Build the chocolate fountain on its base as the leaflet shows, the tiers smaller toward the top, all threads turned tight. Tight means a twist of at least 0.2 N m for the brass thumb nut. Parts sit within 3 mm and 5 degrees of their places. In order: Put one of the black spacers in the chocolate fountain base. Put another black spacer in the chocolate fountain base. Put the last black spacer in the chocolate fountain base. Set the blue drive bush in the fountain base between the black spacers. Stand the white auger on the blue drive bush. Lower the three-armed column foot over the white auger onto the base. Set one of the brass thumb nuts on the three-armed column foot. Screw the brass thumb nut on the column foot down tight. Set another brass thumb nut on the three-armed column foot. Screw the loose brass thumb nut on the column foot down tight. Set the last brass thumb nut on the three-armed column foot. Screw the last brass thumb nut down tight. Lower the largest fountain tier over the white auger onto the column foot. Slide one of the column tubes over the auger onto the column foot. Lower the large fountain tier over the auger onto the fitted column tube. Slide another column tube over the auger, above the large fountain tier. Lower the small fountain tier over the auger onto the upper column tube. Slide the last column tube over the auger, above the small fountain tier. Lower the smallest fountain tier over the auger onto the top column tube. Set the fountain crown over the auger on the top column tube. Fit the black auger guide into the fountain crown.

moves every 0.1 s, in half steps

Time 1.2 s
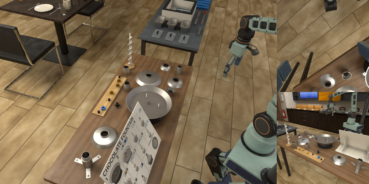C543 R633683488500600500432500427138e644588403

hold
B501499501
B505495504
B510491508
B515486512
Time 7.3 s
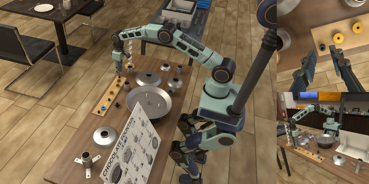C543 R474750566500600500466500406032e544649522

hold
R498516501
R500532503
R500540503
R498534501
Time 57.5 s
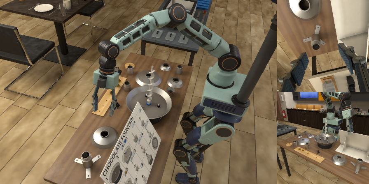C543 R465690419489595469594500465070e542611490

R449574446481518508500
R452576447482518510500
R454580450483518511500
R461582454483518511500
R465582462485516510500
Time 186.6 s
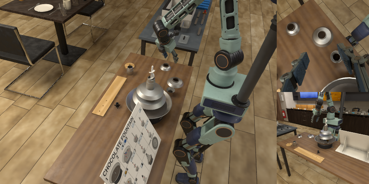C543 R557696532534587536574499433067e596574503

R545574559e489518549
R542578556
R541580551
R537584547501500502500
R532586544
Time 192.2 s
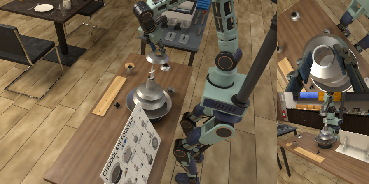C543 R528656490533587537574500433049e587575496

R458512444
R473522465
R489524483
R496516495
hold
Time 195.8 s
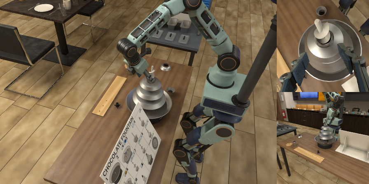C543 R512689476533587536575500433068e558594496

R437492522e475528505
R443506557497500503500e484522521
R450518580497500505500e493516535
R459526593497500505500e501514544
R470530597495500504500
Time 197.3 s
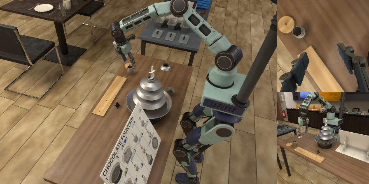C543 R491715549524594525574499433068e555614527

R494548592497500505500e504544544
R496550590497500505500e505548543
R497554589497500505500e501550536
R496556582e499554530
R497552568500498503500
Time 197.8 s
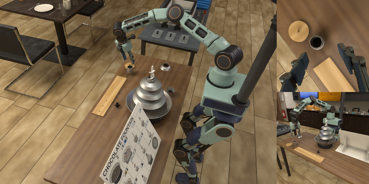C543 R491730573521595522574499433068e555629538

R499548551
R500538534
R501530517501500502500
R500516506
hold
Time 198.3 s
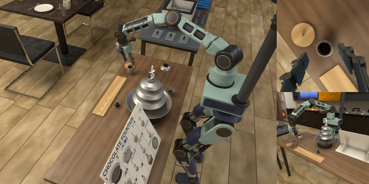C543 R491738580520595522574500433068e554637540

hold
hold
R504522502
R507544502
R507556502499502498500
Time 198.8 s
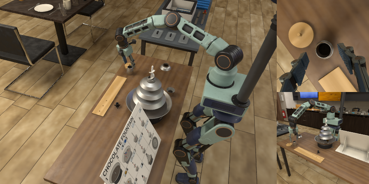C543 R492743580520595522574500433068e554639541

R505558503
R504558505
R504556505
R504546505
R504536505
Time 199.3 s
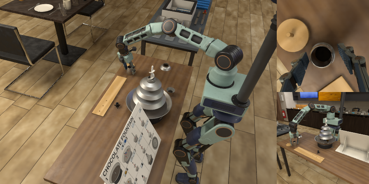C543 R493758581521595522574499432068e552650540

R501518502
hold
hold
hold
R500500500500500500460
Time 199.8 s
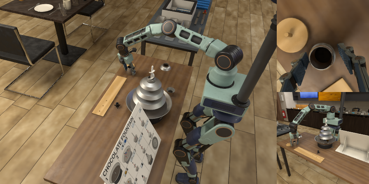C543 R493760581520595522574500432068e551651540

R500500500500500500460
R500500500500500500460
R500500500500500500460
R500500500500500500490
R500500500500500500490
R500496500500500500490
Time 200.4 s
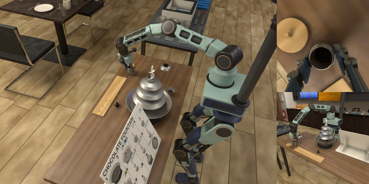C543 R493760581520595522574500432048e551651540

R500480500e508488506
R500456497
R507430486
R511412470498502501500
R515406456500506500500
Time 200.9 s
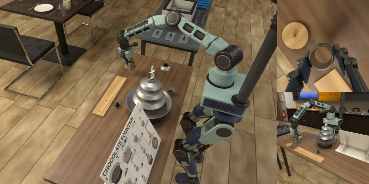C543 R494743577519596522573501432048e555638542

R518408448499508498500
R520412438499510498500e524424488
R521414435499512498500
R522416431499512498500
R523418428499510498500
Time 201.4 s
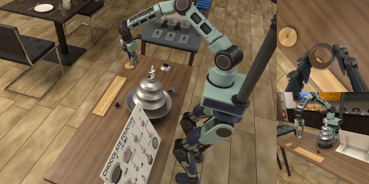C543 R499722561521596520567501426048e562616537

R524420427499510498500
R523422425497510497500
R524424424497510497500e525448471
R526424423499512498500e527450469
R526426423499512498500
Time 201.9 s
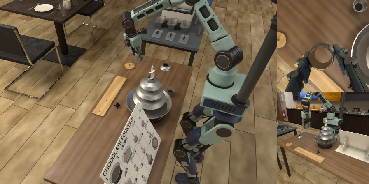C543 R506699539523596518559501419048e570599528

R523428420499510498500
R523430420499510498500
R526430420499510498500
R526430417499510498500
R526434417499510498500
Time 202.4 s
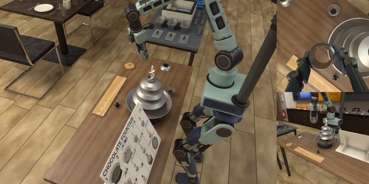C543 R513681519525596516552500415048e578586516

R524436414499510498500
R527438414499510498500e521474463
R528442413499510498500e521478466
R527448414499508498500
R523462422499506498500
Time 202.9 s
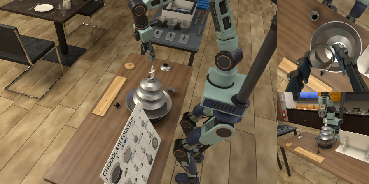C543 R520664493526596513544500410048e585578505

R521478432
R515498456
R508512475
R502512490
hold
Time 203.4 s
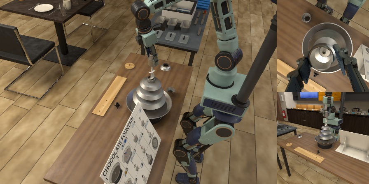C543 R523664484527595512543499410048e585577501

hold
hold
R498514501
R498530501
R498540501
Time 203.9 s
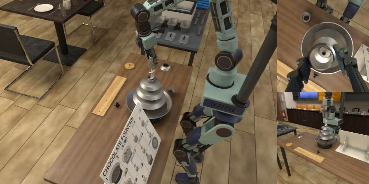C543 R523668484527595512543499410048e584577501

R500544500
R500546500
R500548500
R500552500
R500552500e479514515
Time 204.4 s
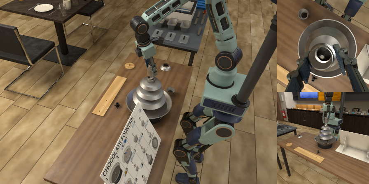C543 R523681484527595512543499410048e579580504

R500538500e485512513
R500524500
R500516500
R499514498
R499514498
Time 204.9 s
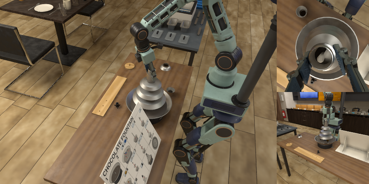C543 R523689484527596512543499410048e576583506

R500516500
R501510502
hold
hold
R500502500500500500518
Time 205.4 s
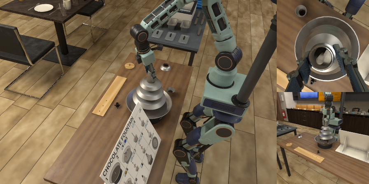C543 R523691484527596512543499410048e575583506

hold
hold
hold
hold
hold
R501492502
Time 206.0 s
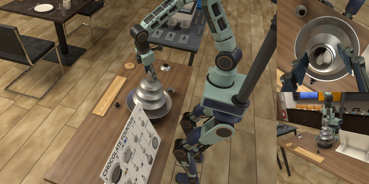C543 R523691484527596512543499410067e575583506

R505480503
R523478512
R548488525
R566500541
R580512553502502499500
